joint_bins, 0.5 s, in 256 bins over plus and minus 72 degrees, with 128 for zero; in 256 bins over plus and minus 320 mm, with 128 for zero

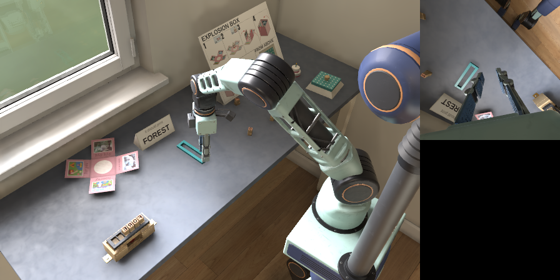R joints -37 38 -47 108 37 50 102, 499 10 118, 1 1 -100, -76 65 0, 36. Torso joints 406. Base. Camera -90 722 1108, 44 -55 -71, -78 -62 0

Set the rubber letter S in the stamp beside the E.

155 133 125 123 132 132 122 66 128 128 128 128
